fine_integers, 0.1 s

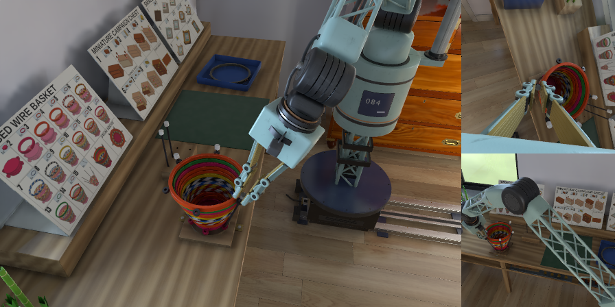R 929 -425 223, 7 -39 -92, -41 -85 33, 13. Base. Camera 1506 -341 859, -74 -15 -66, -20 98 0
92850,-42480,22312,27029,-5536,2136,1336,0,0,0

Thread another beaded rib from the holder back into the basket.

92773,-42598,21912,27027,-5538,2145,0,-4,3,-1
